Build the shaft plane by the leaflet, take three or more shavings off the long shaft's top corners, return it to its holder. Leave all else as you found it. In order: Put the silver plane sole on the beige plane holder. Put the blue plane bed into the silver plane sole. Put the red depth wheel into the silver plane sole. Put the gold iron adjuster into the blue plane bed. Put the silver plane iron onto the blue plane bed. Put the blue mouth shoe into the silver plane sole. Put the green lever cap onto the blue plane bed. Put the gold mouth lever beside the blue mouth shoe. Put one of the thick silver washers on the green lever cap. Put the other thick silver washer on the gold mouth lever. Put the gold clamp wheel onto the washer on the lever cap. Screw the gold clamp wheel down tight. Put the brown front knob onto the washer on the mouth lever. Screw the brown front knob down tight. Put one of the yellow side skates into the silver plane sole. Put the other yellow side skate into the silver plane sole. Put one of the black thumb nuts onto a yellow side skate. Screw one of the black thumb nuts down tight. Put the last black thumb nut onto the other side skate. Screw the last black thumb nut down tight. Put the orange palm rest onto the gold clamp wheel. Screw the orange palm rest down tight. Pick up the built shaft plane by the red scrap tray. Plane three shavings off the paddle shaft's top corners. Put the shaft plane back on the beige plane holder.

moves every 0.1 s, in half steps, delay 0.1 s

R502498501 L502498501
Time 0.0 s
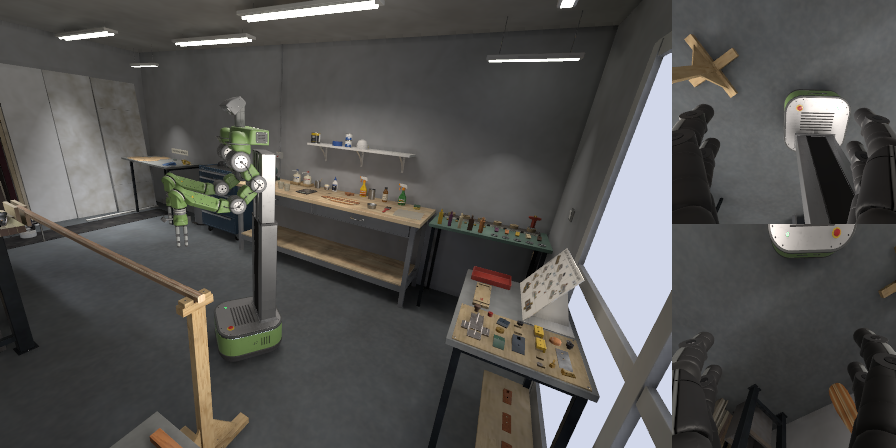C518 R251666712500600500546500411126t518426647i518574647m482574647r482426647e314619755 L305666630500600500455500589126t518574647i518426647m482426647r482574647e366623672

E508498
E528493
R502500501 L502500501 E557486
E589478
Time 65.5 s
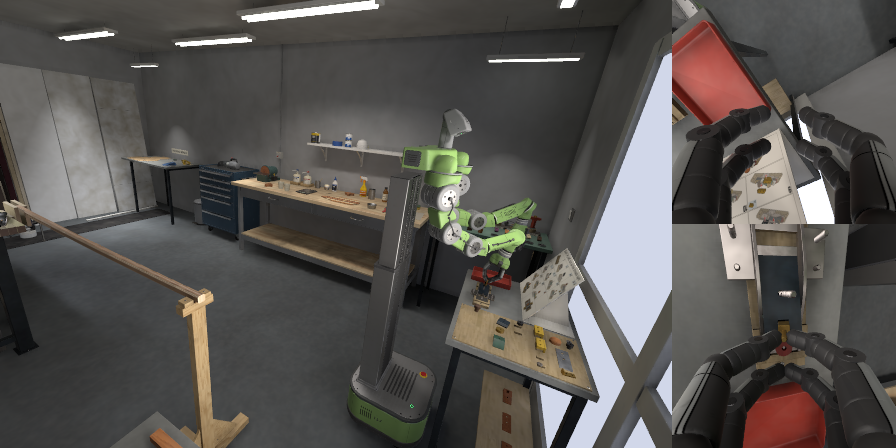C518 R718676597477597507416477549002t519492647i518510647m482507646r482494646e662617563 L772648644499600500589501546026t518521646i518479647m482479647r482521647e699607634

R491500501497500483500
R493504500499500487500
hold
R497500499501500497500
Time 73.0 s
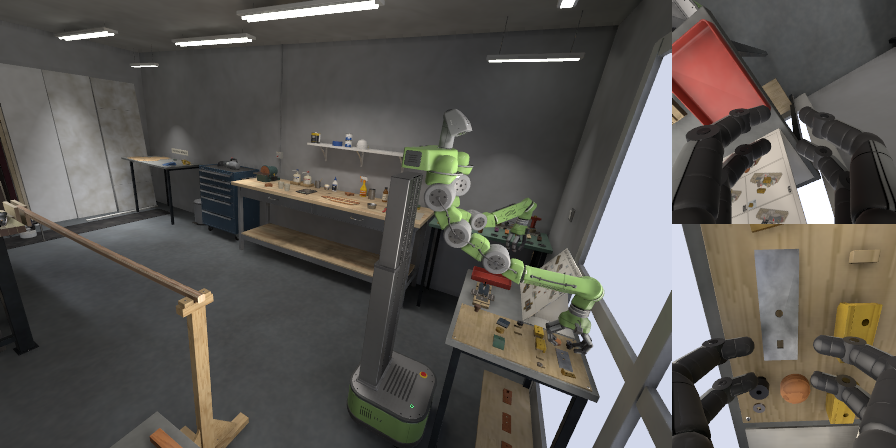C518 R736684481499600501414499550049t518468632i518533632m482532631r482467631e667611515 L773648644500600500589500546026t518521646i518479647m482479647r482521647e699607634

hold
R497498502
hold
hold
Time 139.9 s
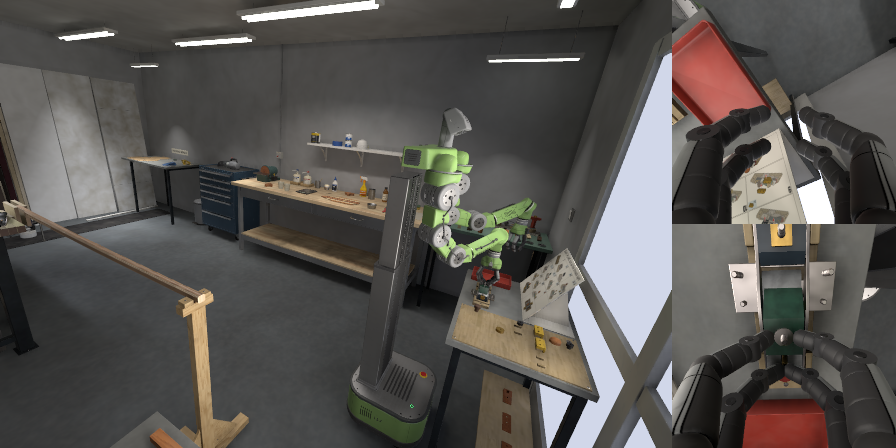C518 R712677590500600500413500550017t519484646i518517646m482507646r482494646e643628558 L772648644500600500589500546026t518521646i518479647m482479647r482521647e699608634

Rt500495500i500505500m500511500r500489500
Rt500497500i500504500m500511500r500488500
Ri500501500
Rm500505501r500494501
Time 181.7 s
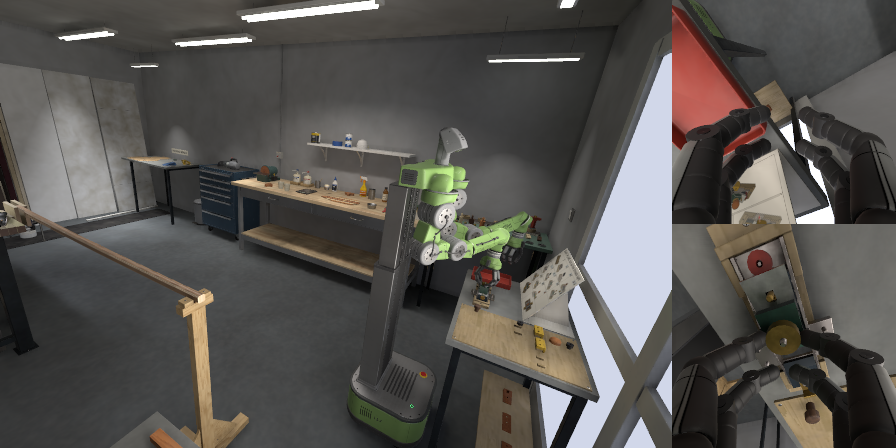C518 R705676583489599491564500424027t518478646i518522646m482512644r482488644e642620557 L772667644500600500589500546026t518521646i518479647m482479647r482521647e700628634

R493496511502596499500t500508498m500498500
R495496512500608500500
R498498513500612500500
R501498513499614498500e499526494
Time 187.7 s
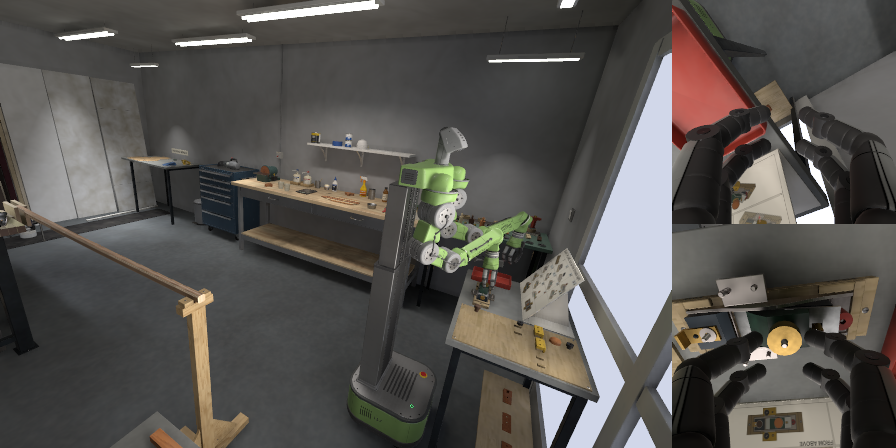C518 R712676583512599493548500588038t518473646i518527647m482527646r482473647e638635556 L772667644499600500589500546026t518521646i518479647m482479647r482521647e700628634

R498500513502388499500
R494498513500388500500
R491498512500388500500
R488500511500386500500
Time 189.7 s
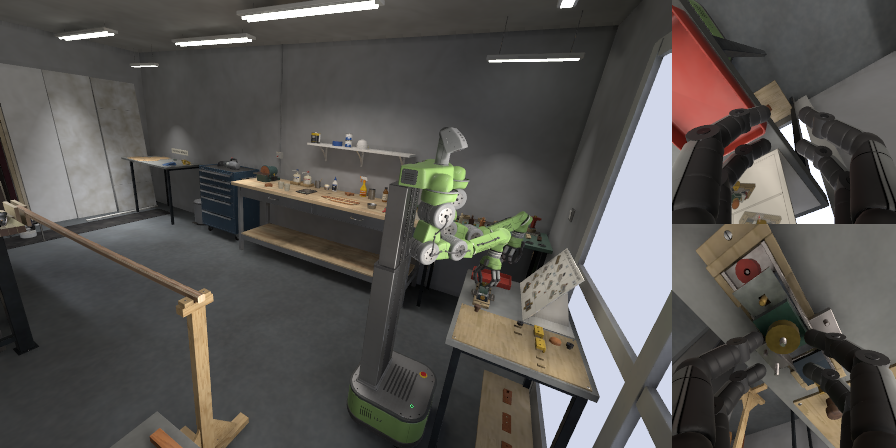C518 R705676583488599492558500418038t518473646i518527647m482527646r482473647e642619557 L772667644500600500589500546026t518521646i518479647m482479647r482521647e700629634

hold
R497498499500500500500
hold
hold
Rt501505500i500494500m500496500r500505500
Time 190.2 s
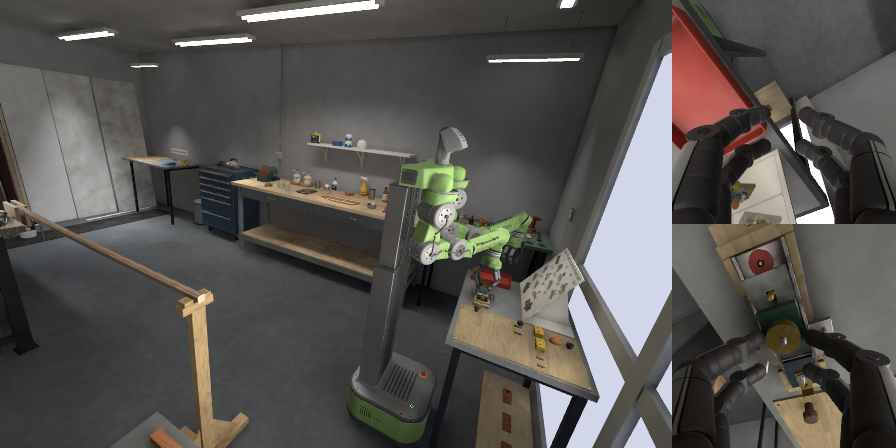C518 R706676582489599490568500427038t518473646i518527647m482527646r482473647e642619557 L772667644499600500589500546026t518521646i518479647m482479647r482521647e700629634

Rt501509500
Rt500504500m500496500r500505500
Rt500504500i500494500m500496500r500505500
Rt500499500m500496500r500505500
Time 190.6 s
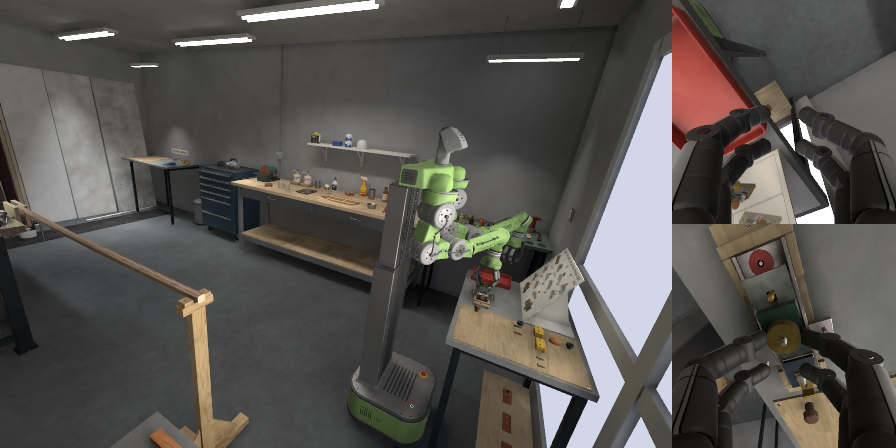C518 R706676583489599490568500427028t518478647i518522647m482523646r482478647e642619557 L772667644500600500589500546026t518521646i518479647m482479647r482521647e700629634

Rt500499500i500499499m500496500
Rt500502499i500496498m500499499r500502499
Rt500507498i500491497m500495498r500506498
Rt500509498i500488497m500492498r500508497
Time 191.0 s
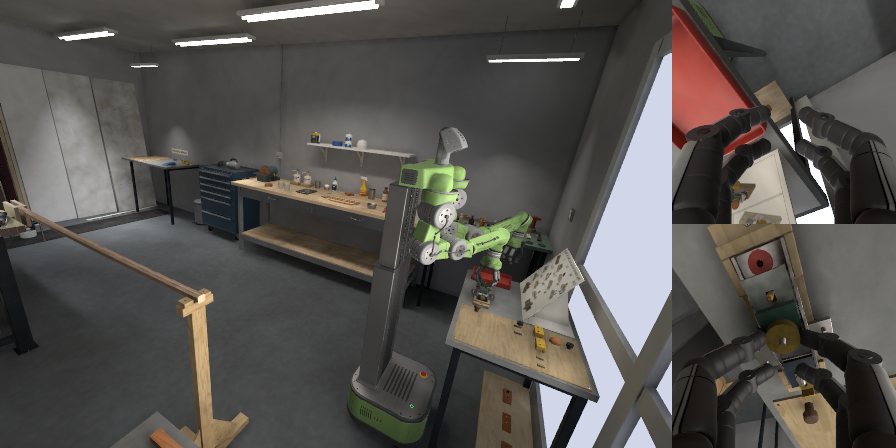C518 R706676582489599490568500427027t519478646i518521647m482519646r482483646e642619557 L773667644499600500589500546026t518521646i518479647m482479647r482521647e700629634

Ri500489497m500493498
R497498502500518500500i500489497
R494500506500554500500
R493500508499584498500
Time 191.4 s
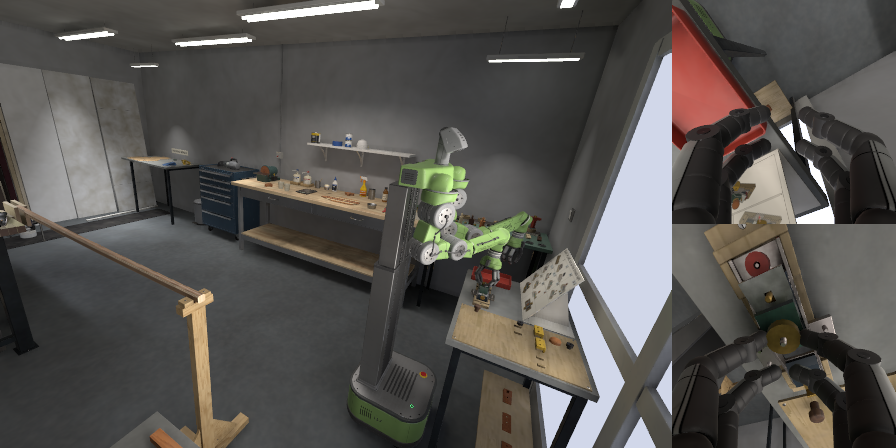C518 R705676583488599491559500420025t518479647i518520647m482512644r482490644e642619557 L772667644500600500589500546026t518521646i518479647m482479647r482521647e700629634

R493498511499602498500 Le502492499
R496500514500610500500
R501500513500614500500
R502500512500614500500
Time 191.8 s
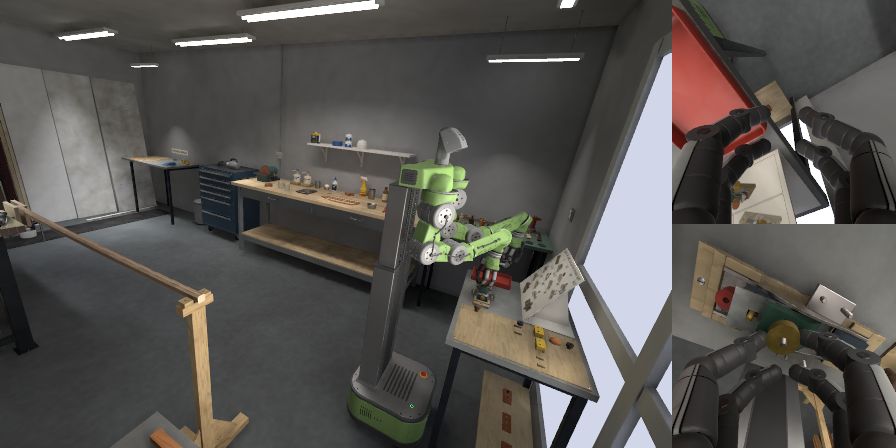C518 R705676586486599502486500401025t518479647i518520647m482512644r482490644e643625556 L772667644500600500589500546026t518521646i518479647m482479647r482521647e700628634

R504500511500614500500
R508500509500614500500
R510500506500614500500
R511500503500614500500
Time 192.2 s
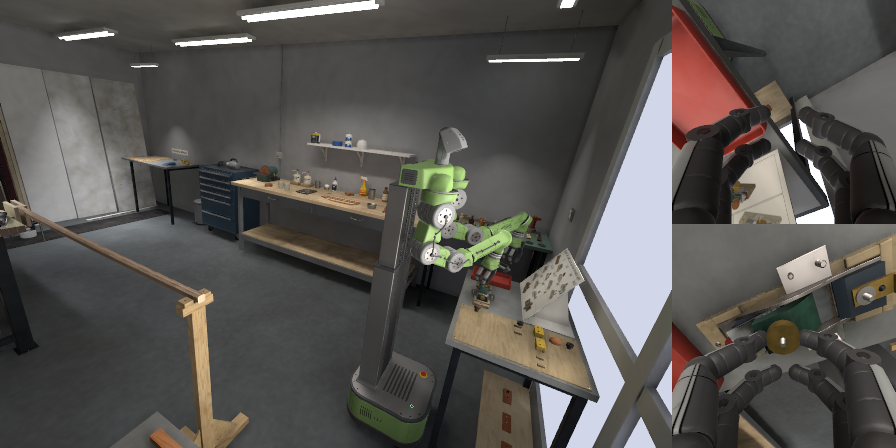C518 R706676589492599512415500447025t518479647i518520647m482512644r482490644e642633555 L772667644500600500589500546026t518521646i518479647m482479647r482521647e700628634

R512500500499614498500
R512500498499614498500
R512500493500614500500
R510500490500614500500
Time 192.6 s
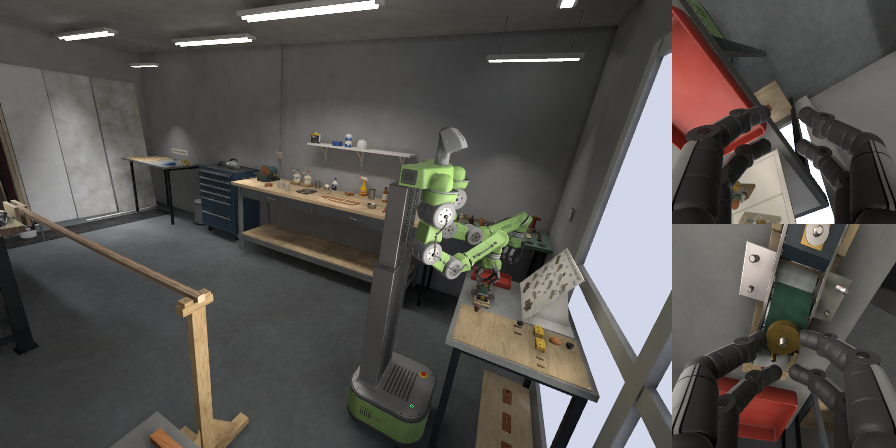C518 R710676590504599514404500530025t518479647i518520647m482512644r482490644e641642555 L772667644500600500589500546026t518521646i518479647m482479647r482521647e700628634

R509500488500614500500
R506500487500612500500
R503500485498614501500
R500500484498614501500
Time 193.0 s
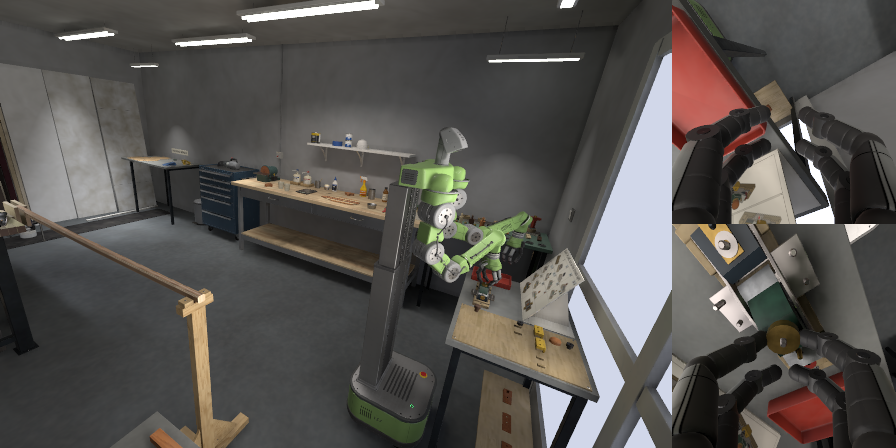C518 R713676587513599506460500592025t518479647i518520647m482512644r482490644e640646555 L773667644500600500589500546026t518521646i518479647m482479647r482521647e700628634

R497500483500614500500
R493500483500614500500
R491500484500614500500
R488500486500612500500
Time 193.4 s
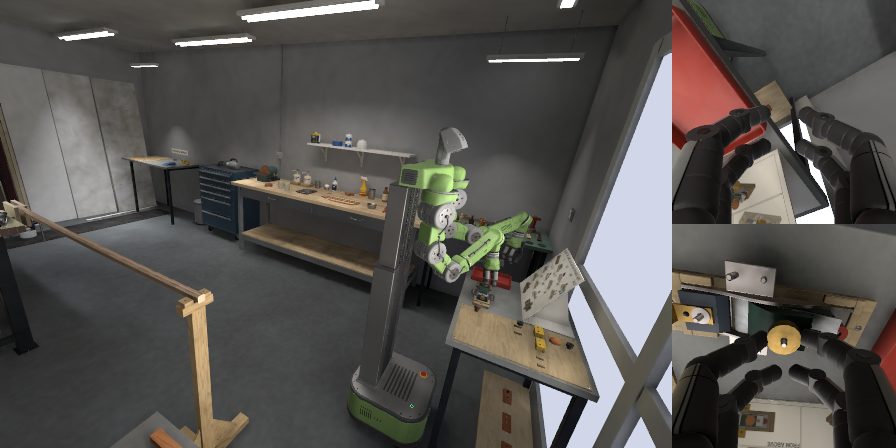C518 R713676584513599494544500590025t518480647i518521647m482512644r482490644e641647557 L773667644499600500589500546026t518521646i518479647m482479647r482521647e700628634

R485500490500612500500
R484500493500614500500
R483500494500614500500
R482500497500606500500
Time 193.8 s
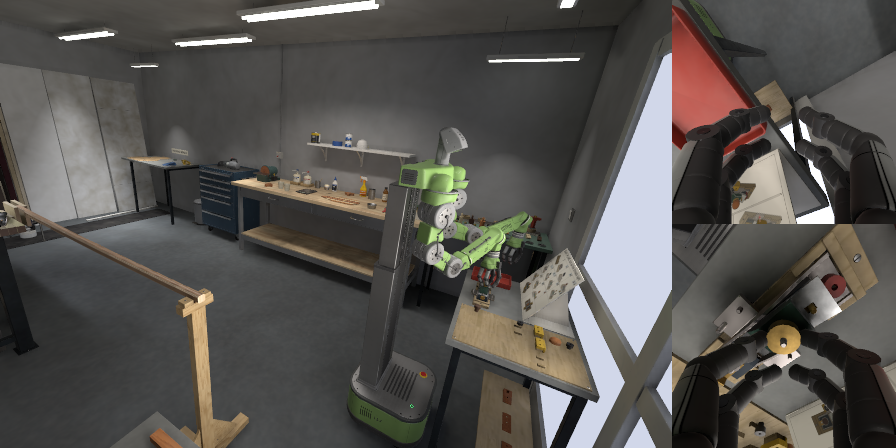C518 R710676581504599487597500525025t518480647i518521647m482512644r482490644e642642558 L772667644500600500589500546026t518521646i518479647m482479647r482521647e700628634

R484500500500596500500
R489500501500570500500
R493500500500532500500
hold
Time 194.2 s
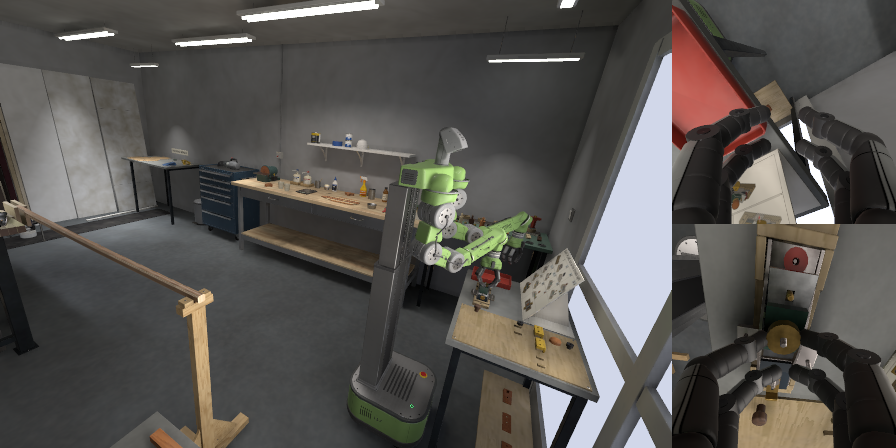C518 R707676581495599487594500465025t518479647i518521647m482512644r482490644e643635558 L772667644500600500589500546026t518521646i518479647m482479647r482521647e700628634

Re503490501
hold
hold
hold
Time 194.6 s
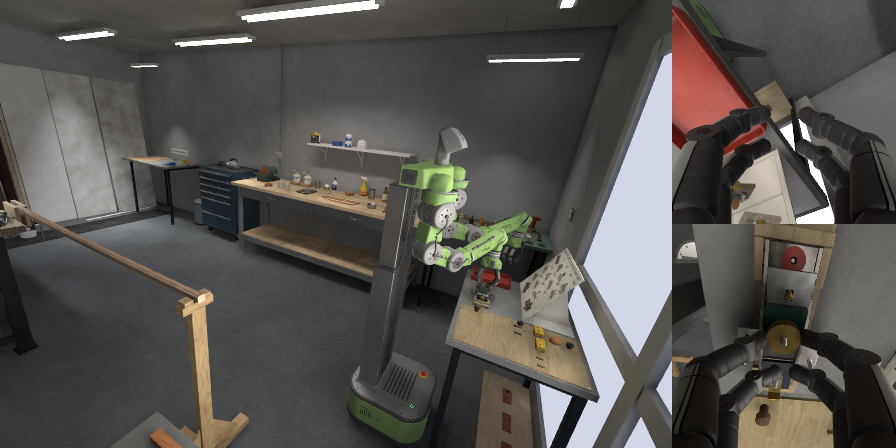C518 R707676581495599487593500464027t518478647i518521647m482512644r482490644e643634558 L772667644500600500589500546026t518521646i518479647m482479647r482521647e700628634

Rt500504499i500494499
Rt500499500i500499500
Ri500501500m500501500r500499500
R497500499t500498500i500502500m500502500r500498500
Rt500498500i500502500m500503500r500497500
Rt500497500i500503500m500504500r500496500
Rt500495500i500505500m500510502r500488502
Rt500497499m500510502r500488502
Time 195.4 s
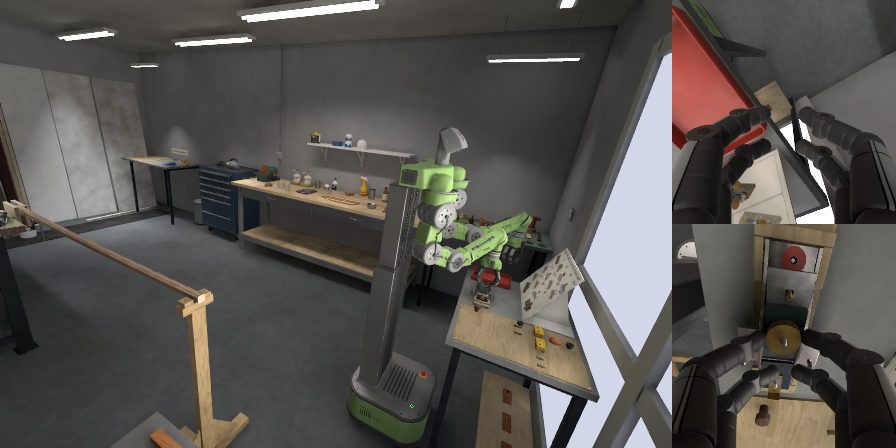C518 R707676581495599487593500464032t518476647i518524647m482515644r482487644e643635558 L772667644500600500589500546026t518521646i518479647m482479647r482521647e700628634

Ri500502499m500509502r500489502
Rm500506501
R499498498500480500500r500496501
R503498498500446500500t500500501m500502501
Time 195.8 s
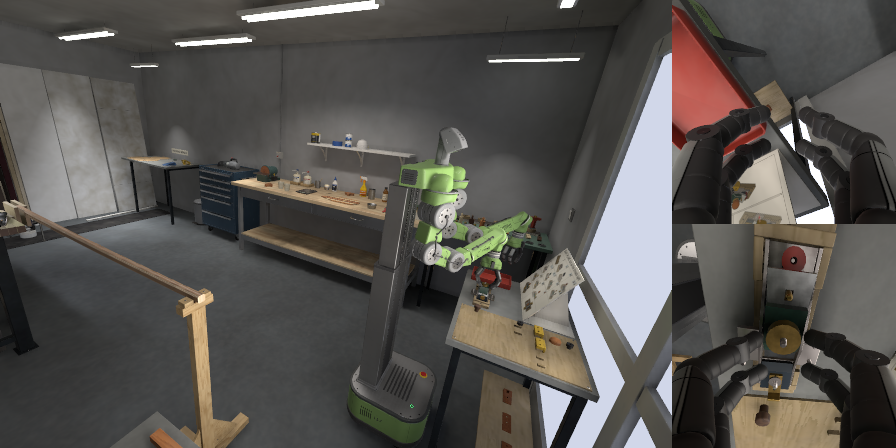C518 R707676581495599487594500466037t518473646i518527646m482525646r482475646e643635558 L772667644500600500589500546026t518521646i518479647m482479647r482521647e700628634

R509498499500416500500
R512498500500398500500
R511500503500390500500
R510500506502388499500
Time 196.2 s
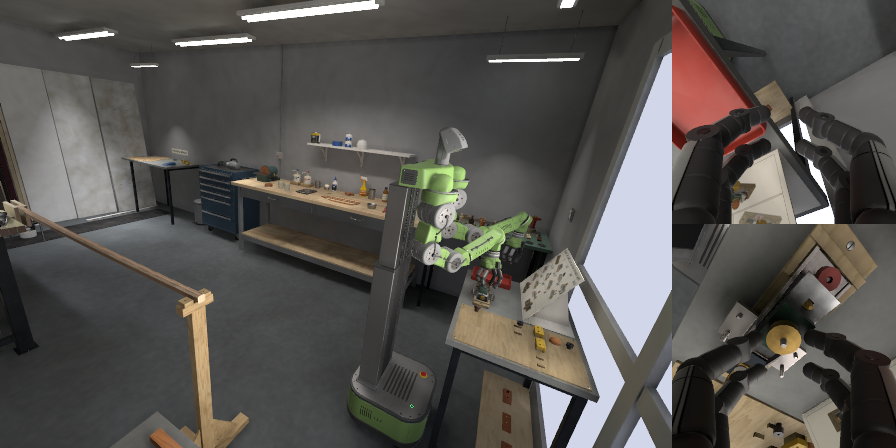C518 R710676581504599486595501531037t518473647i518527646m482527647r482473646e641635558 L772667644499600500589500546026t518521646i518479647m482479647r482521647e700628634

R507498508502388499500
R506498510499388498500
R504500511499386498500
R501500513500386500500
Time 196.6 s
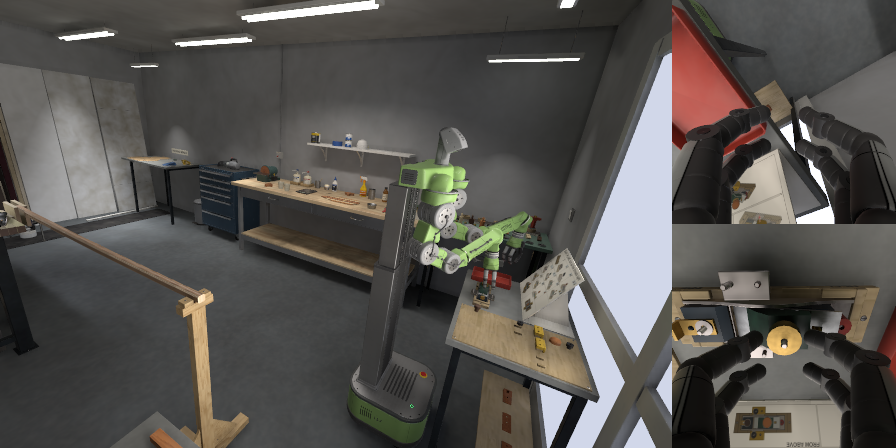C518 R713676584513599494539500592037t518473647i518527646m482527647r482473646e638636556 L772667644500600500589500546026t518521646i518479647m482479647r482521647e700628634

R499498514500386500500
R495498512500388500500
R491498512500388500500
R488500511500386500500
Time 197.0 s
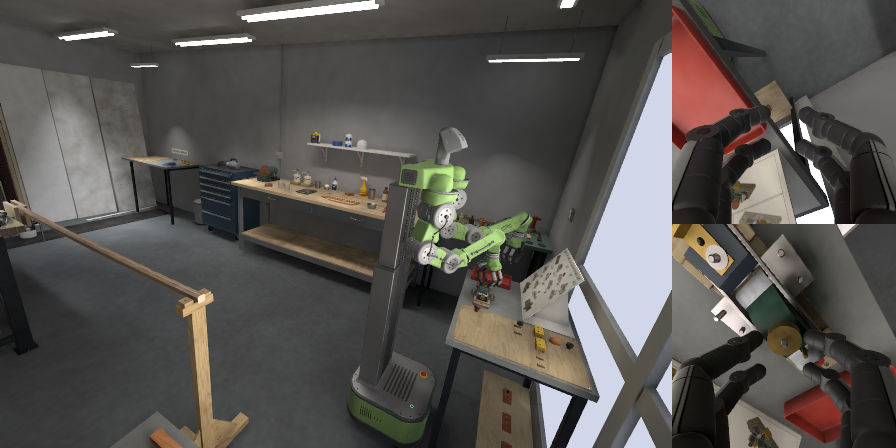C518 R713676587512599506455500589037t518473647i518527646m482527647r482473646e636635554 L772667644499600500589500546026t518521646i518479647m482479647r482521647e700628634

R486500508500386500500
R485498506500386500500
R484498504500386500500
R482498501502386499500
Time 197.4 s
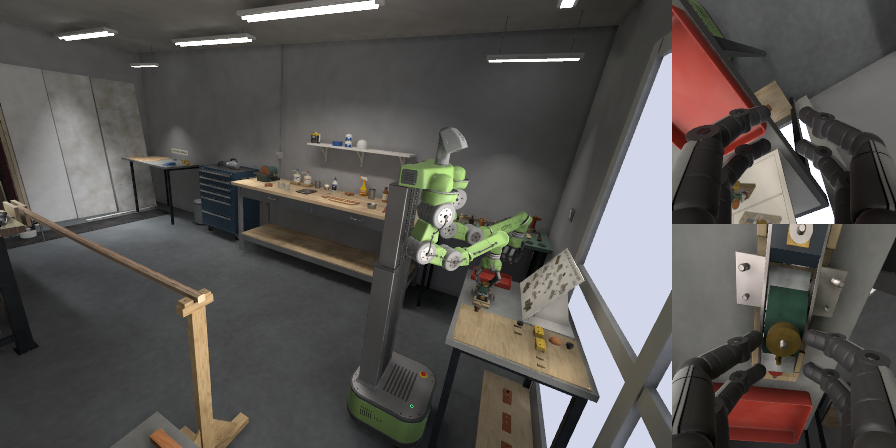C518 R710676589503599513403500524037t518473647i518527646m482527647r482473646e637631553 L772667644500600500589500546026t518521646i518479647m482479647r482521647e700628634

R483498498502386499500
R483498494500386500500
R485498490500386500500e516480507
R487500489500388500500e516486507 Le503502501
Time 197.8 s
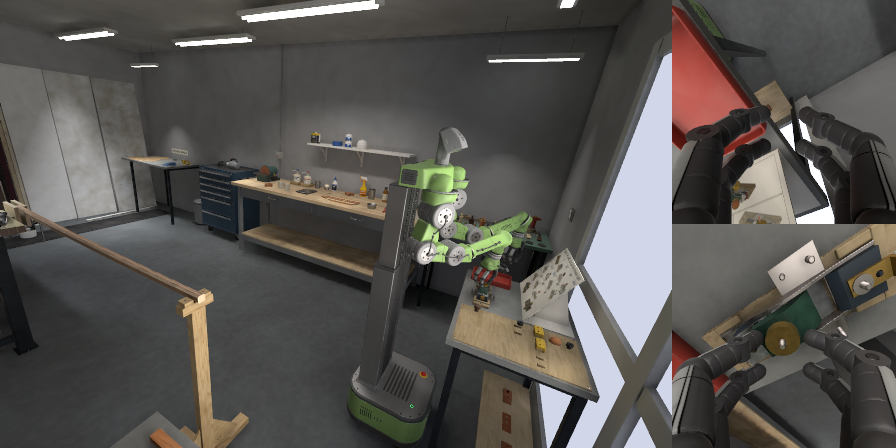C518 R706676589492599511419500441037t518473647i518527646m482527647r482473646e639625554 L772667644500600500589500546026t518521646i518479647m482479647r482521647e700628634

R490500487500388500500
R492498486500386500500e509486508
R495498487500386500500e508496509
R497498486500386500500e504492507 Le503502501
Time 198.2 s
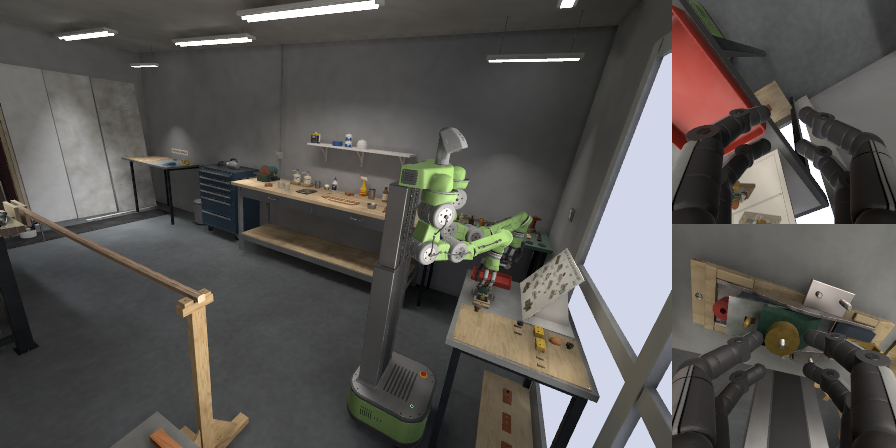C518 R705676586486599501492500400037t518473647i518527646m482527647r482473646e642621556 L772668644500600500589500546026t518521646i518479647m482479647r482521647e700628634

R501498486500392500500e501492506
R502500487500404500500
R502500492500432500500
R501498497502468499500
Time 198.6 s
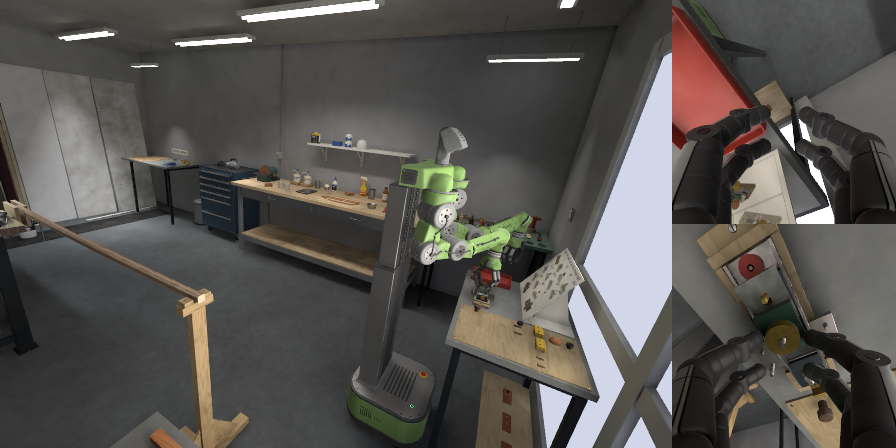C518 R705676583489599491562500422037t518473647i518527646m482527647r482473646e642620557 L772667644500600500589500546026t518521646i518479647m482479647r482521647e700629634

hold
hold
hold
Rt500506500i500496500m500495500r500505500
hold
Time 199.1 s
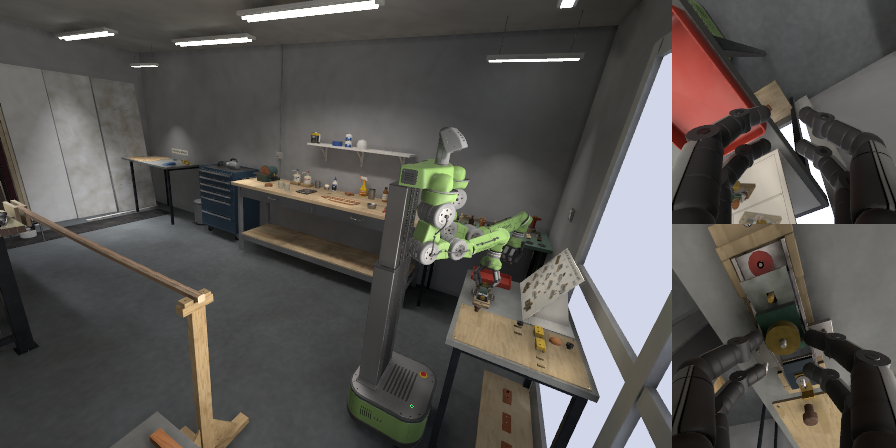C518 R706676583490599491568500427037t518473647i518527646m482527647r482473646e642619557 L772667644500600500589500546026t518521646i518479647m482479647r482521647e700629634

Rt500506500i500496500m500495500
Rt500501499i500496500m500495500r500505500
Ri500496500m500495500r500504500
Rt500502499i500499500m500499500r500501500
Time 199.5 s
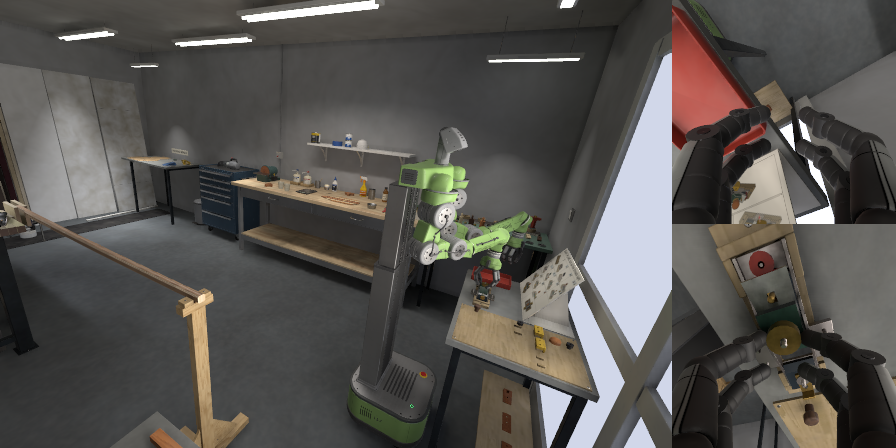C518 R706676583490599491568500427029t518478647i518523646m482521647r482479646e642619557 L772667644500600500589500546026t518521646i518479647m482479647r482521647e700629634

Rt500507498i500495498m500495498r500504498
Rt500510498i500491497m500492497r500508497
R496498500500518500500
R493498504500552500500
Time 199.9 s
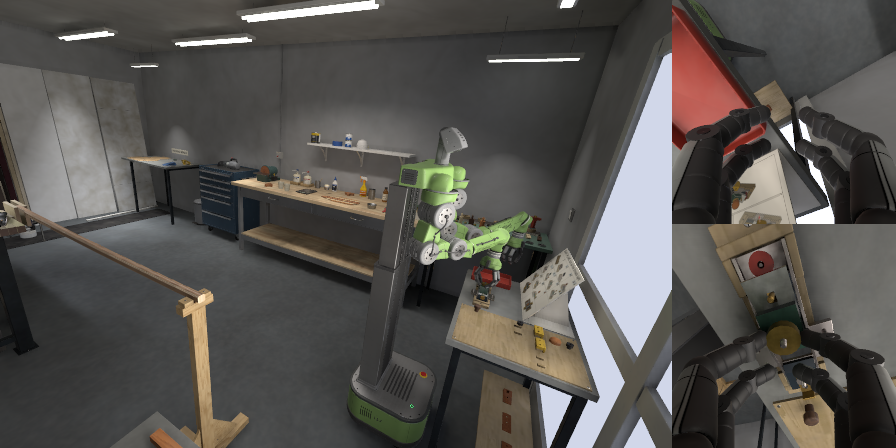C518 R706676583489599491567500426027t518479647i518522646m482514645r482485644e642619557 L772667644500600500589500546026t518521646i518479647m482479647r482521647e700629634

R492498507500580500500
R494498510500598500500
R495498512500608500500
R498498513500610500500
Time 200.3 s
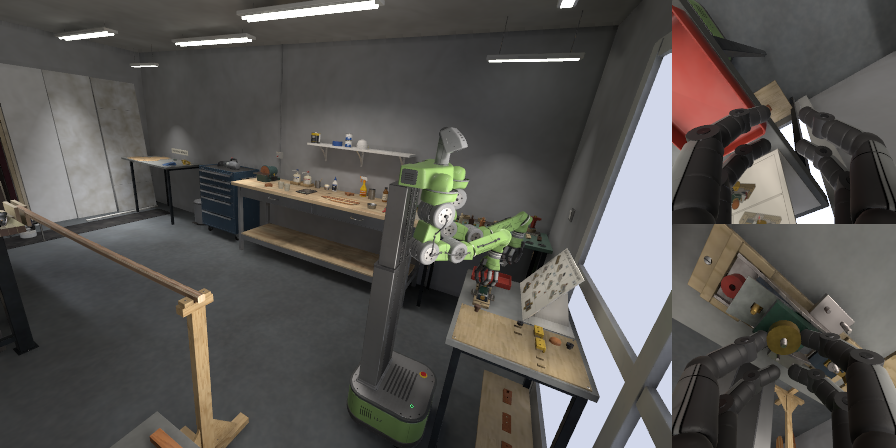C518 R704676585486599499510500401026t518479647i518521646m482511644r482488644e642622556 L772667644500600500589500546026t518521646i518479647m482479647r482521647e700629634

R501498511500610500500
R504498511500610500500
R508500509500610500500
R508498507500610500500
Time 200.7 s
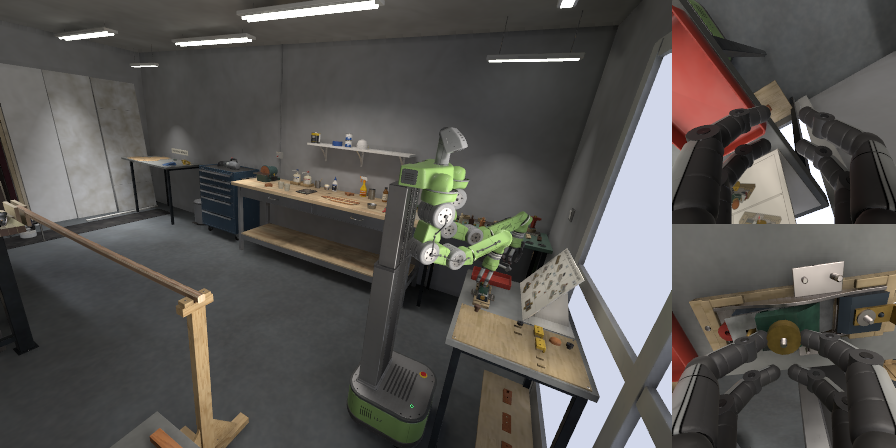C518 R706676588489599510433500426026t518480647i518521646m482511644r482488644e642630555 L772667644500600500589500546026t518521646i518479647m482479647r482521647e700629634

R509498504500604500500
R508500502500592500500
R504498500500566500500
R500498500498530501500
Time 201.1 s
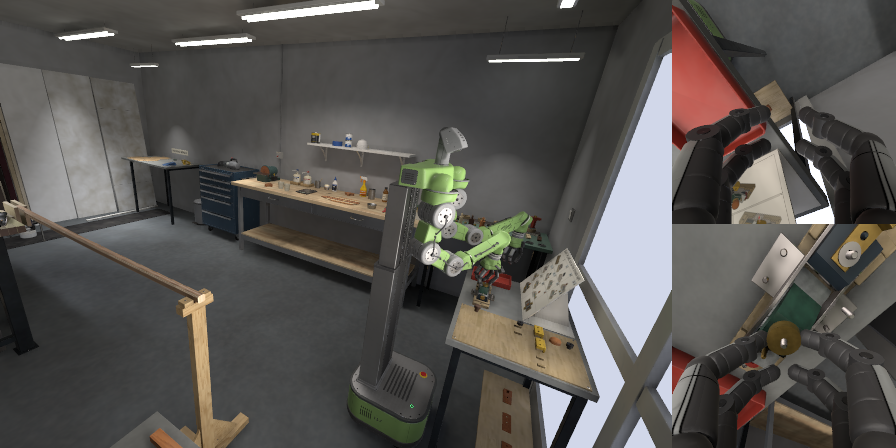C518 R708676590498599515401500489026t518480647i518521646m482511644r482488644e641638554 L773667644499600500589500546026t518521646i518479647m482479647r482521647e700629634

hold
R497498499500500500500
hold
hold
Rt500514494i500481493m500490495r500509496
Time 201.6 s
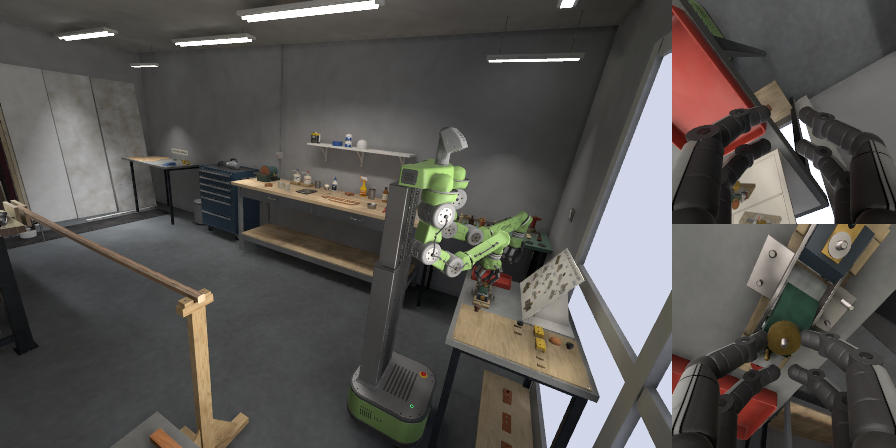C518 R709676590499599514400500496025t518480647i518521646m482511644r482488644e641639555 L772667644500600500589500546026t518521646i518479647m482479647r482521647e700629634

Rt500524489i500468485m500478488r500522489
Rt500529485i500462479m500473483r500527484
Rm500478486
R497498499500508500500t501530485i500460478m500476486r500524486
